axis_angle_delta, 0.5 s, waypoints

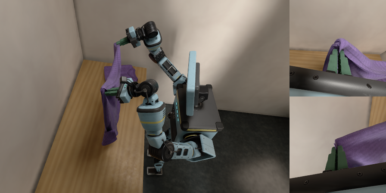R 542 -239 795, 85 14 -50, -50 -8 -86, 3. L 549 129 789, 84 -15 -51, -18 -98 0, 4. Base. Camera 465 612 1436, -11 -60 -80, -99 -2 16

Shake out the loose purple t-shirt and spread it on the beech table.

right position: -2.3 -0.1 -1.2; rotation: -0.47 -0.88 0.03 0.6; gripper: 0.0
left position: -2.4 0.1 -1.3; rotation: 0.02 -1.00 -0.06 0.6; gripper: 0.0
base: 0.0 0.0 0.0
